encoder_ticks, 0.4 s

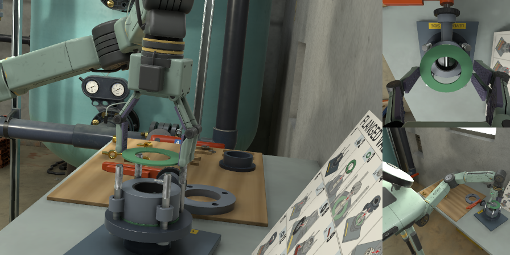R joints -7 110 79 73 -108 -106 30, 705 -308 172, -2 0 -100, 98 -19 -2, 95. Torso joints 583. Base. Camera 827 -1082 376, -9 98 -20, 99 10 8
1969,3302,2951,2883,818,846,2391,95,583,0,0,2048

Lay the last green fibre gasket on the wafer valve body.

1951,3275,2957,2931,843,876,2373,92,583,0,0,2048
